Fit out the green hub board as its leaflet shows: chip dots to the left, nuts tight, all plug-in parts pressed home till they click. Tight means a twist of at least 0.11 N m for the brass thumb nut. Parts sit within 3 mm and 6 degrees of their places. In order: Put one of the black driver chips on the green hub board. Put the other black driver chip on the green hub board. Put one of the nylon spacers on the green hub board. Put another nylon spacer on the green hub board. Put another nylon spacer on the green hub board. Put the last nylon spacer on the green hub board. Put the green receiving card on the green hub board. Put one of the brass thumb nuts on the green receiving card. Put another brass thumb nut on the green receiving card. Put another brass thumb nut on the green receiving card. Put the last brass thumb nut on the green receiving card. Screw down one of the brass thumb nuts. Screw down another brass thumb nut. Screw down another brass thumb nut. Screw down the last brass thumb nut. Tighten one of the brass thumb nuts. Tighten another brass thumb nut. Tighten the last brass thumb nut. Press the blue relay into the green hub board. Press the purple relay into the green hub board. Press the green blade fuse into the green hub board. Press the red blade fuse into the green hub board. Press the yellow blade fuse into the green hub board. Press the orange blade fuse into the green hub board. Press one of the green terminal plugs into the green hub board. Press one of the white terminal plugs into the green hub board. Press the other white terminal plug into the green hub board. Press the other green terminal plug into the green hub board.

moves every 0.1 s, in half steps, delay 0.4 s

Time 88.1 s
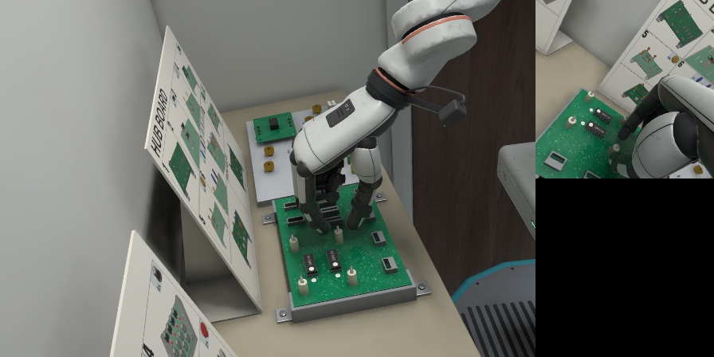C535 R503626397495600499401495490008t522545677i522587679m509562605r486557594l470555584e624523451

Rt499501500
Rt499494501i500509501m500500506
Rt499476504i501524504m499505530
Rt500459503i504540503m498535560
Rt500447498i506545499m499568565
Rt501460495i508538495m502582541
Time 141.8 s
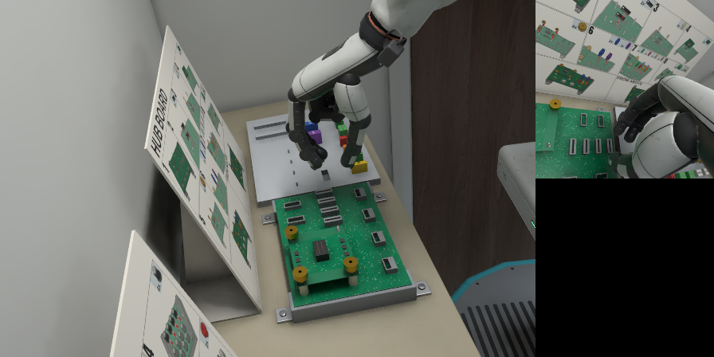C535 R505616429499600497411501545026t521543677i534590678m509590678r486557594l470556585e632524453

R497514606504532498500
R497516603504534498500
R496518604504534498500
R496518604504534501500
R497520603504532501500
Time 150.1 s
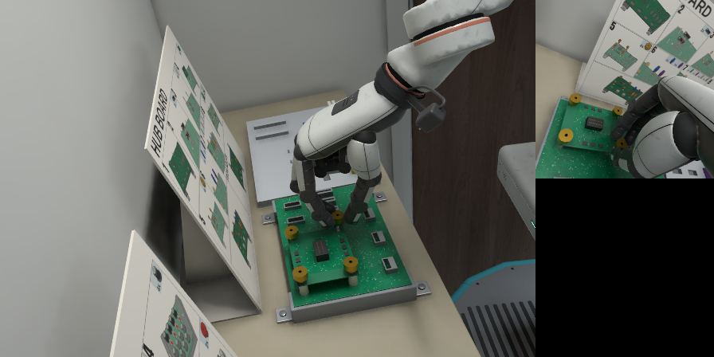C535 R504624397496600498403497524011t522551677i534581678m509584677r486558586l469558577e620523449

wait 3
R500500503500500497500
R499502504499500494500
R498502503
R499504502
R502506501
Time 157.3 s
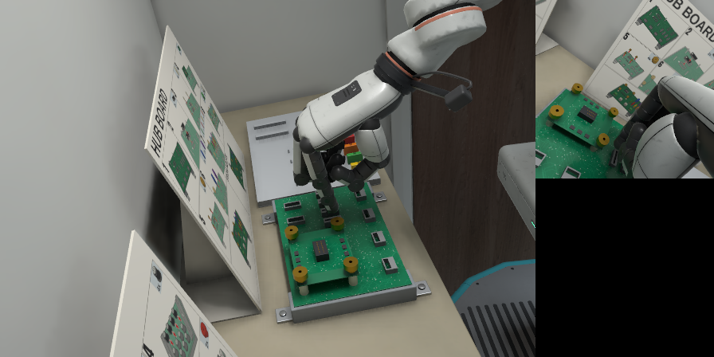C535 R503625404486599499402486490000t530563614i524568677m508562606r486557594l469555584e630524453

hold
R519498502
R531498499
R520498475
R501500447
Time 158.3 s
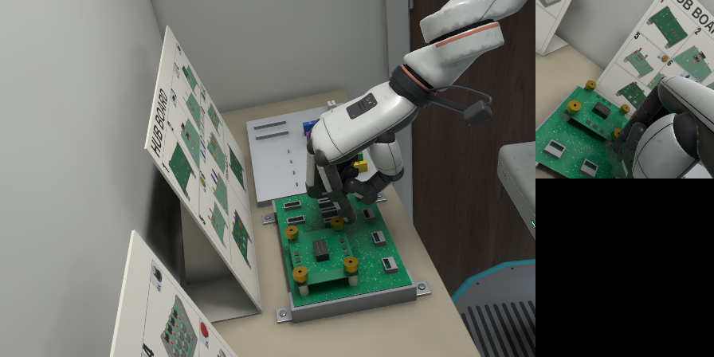C535 R506627396485599499402485490000t530563614i526561674m508562606r486557594l469555584e628524454

R497498559i500499500
R505498568
R510502567i500494498
R521500537i501494498
R526498503i500498499
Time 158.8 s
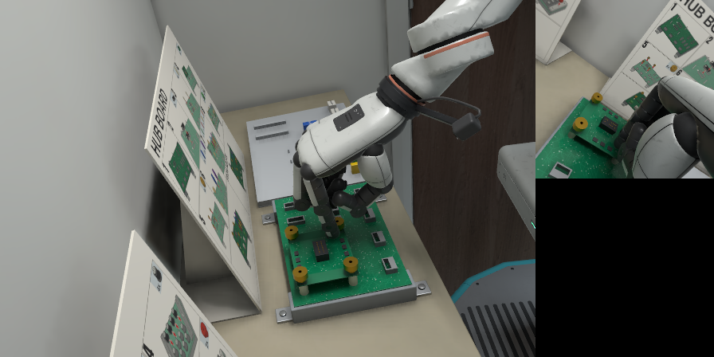C535 R501627397485599498402485489000t530563614i524575679m508562606r486557594l469555584e625523452

R518498468i500501500
R505500445
R497500436
R490498433i499503501
R479498463i499504501
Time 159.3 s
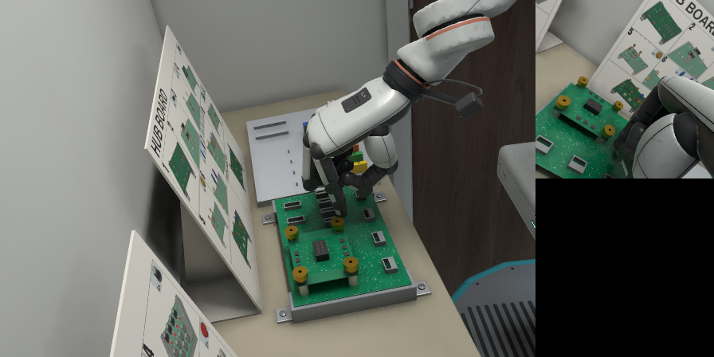C535 R506627402485599498402485490000t530563614i525565676m508562606r486557594l469555584e631524455

R474500500i499503501
R483498535i500502501
R497498559
R505498568i499503501
R511502576
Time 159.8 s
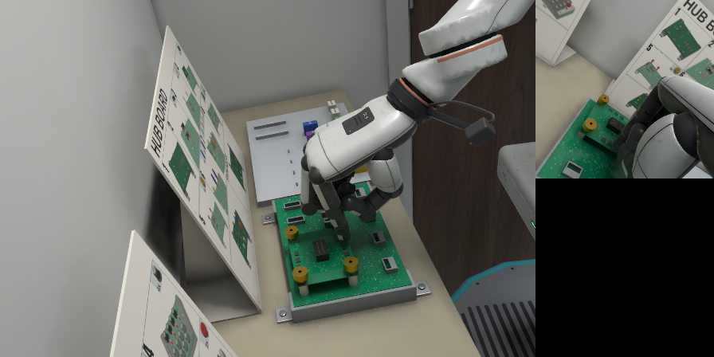C535 R503627392486599499402486490000t529562614i525564675m508562606r486557594l469555584e623523451

R522500543i500494498
R526498503i500498499
R518500468
R505500445
R498500435
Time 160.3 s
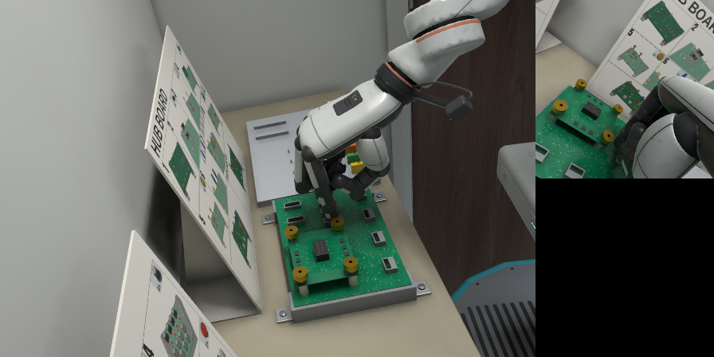C535 R504627405485599498402485490000t530563614i524568677m508562606r486557594l469555584e631524454

R492498430i499508503
R479500463
R473500502i500503501
R483498535i500501500
R497498559
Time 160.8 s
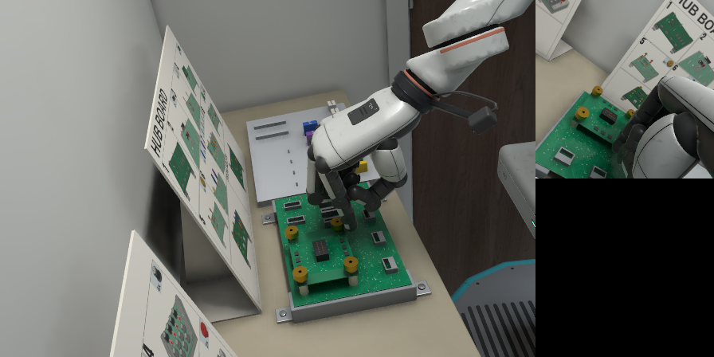C535 R506627392485599499402485490000t529562614i525565676m508562606r486557594l469555584e626524453

R505498568i500498499
R509500569i500496499
R520500539i500494498
R527498504i500498499
R518498468i500498499
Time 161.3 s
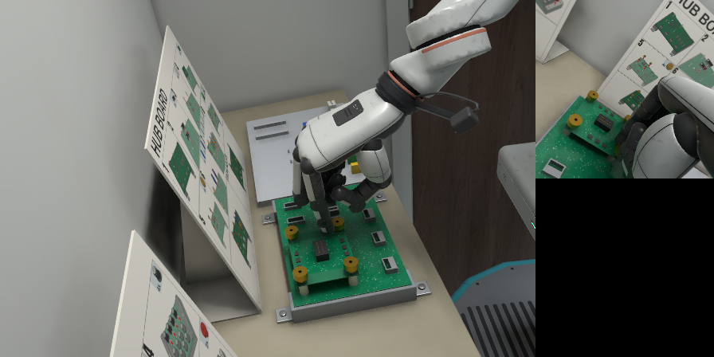C535 R502627400485599498402485489000t530563614i524576679m508562606r486557594l469555584e627524452

R505500445i500498499
R497502436i500500501
R492500430
R480500464i498509504
R474500500i500502501
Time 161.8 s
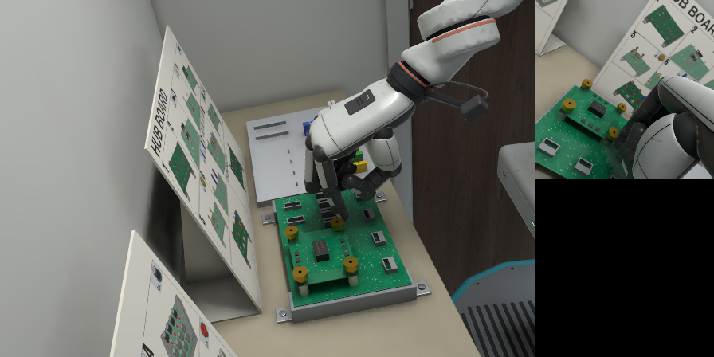C535 R506627400485599499402485490000t530563614i526561674m508562606r486557594l469555584e630524454

R484498536
R497498559
R505498568i500499500
R509502569i500496499
R520500539i500494498
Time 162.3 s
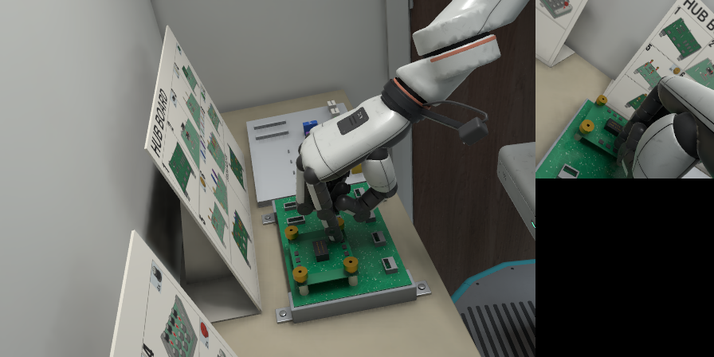C535 R502627394486599499402486490000t530563614i525568677m508562606r486557594l469555584e624523451

R526498503i500498499
R518498468
R505498445i500501501
R498500435
R492498430i499505502
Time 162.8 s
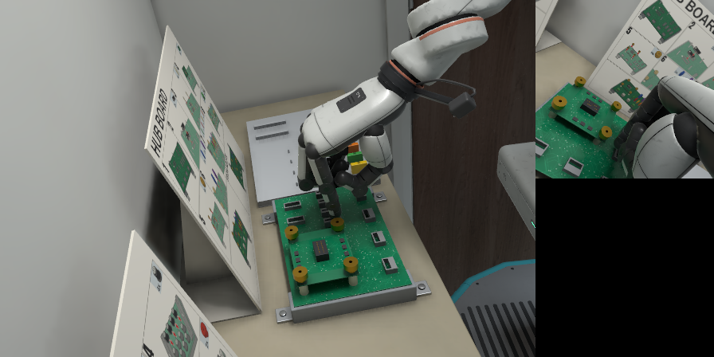C535 R505627405485599498402485490000t530563614i525567676m508562606r486557594l469555584e632524454

R480502464i498509504
R474500500i500502501
R484498536i500501500
R495498560
R505498568
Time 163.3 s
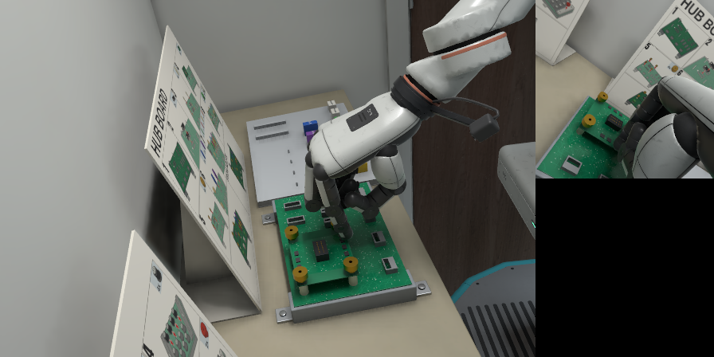C535 R504627391485599499402485490000t530563614i524568677m508562606r486557594l469555584e624523451

R511502573i500495499
R523500542i501492498
R527498504
R521498468i500501500
R505500445
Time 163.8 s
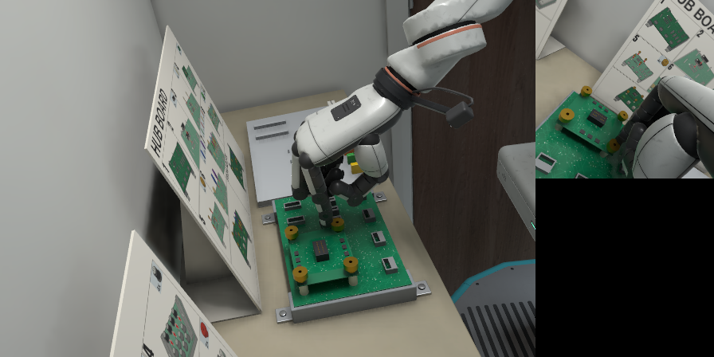C535 R502627404486599498402486490000t530563614i525567677m508562606r486557594l469555584e629524453

R497500436
R491498431
R479500463i499508503
R473502499i499503501
R483500535
